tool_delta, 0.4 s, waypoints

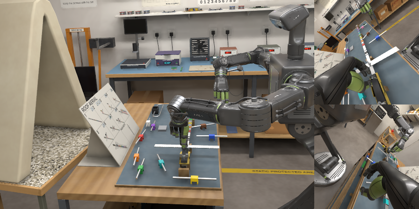R 325 558 1657, 1 100 0, -14 0 -99, 32, tips 15 23 124, 24 71 125, 7 71 126, -10 40 66, -21 39 59. L 77 578 1229, 0 100 -1, -7 -1 -100, 16, tips 15 -31 124, 24 -62 126, 6 -63 125, -10 -40 66, -21 -39 60. Base. Camera 683, -2 31 95, 100 5 0

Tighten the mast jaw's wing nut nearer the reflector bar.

R500500500500500500501t500500500i500500500m500500500r500500500l500500500 L501502499501500425500t500500500i500500500m500500500r500500500l500500500
